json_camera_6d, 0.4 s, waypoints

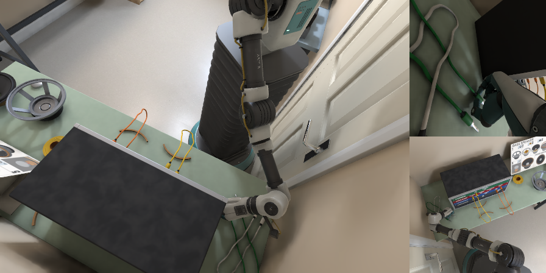R 86 286 806, -25 11 96, -92 29 -27, 2, tips 18 34 106, 18 58 108, 7 43 69, -10 40 61, -21 40 55. Base. Camera 1632, 12 -46 -88
{"arm": {"position": [0.086, 0.286, 0.806], "rotation": [0.309, 0.951, -0.024, -0.918, 0.291, -0.270], "gripper": 0.002, "thumb": [0.018, 0.034, 0.106], "index": [0.018, 0.058, 0.108], "middle": [0.007, 0.043, 0.069], "ring": [-0.010, 0.040, 0.061], "little": [-0.021, 0.040, 0.055]}, "base": [0.000, 0.000, 0.000]}

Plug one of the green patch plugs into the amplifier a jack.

{"arm": {"position": [0.089, 0.274, 0.782], "rotation": [0.308, 0.951, -0.024, -0.918, 0.290, -0.271], "gripper": 0.000, "thumb": [0.018, 0.039, 0.104], "index": [0.019, 0.053, 0.106], "middle": [0.007, 0.043, 0.066], "ring": [-0.010, 0.041, 0.057], "little": [-0.021, 0.041, 0.053]}, "base": [0.000, 0.000, 0.000]}
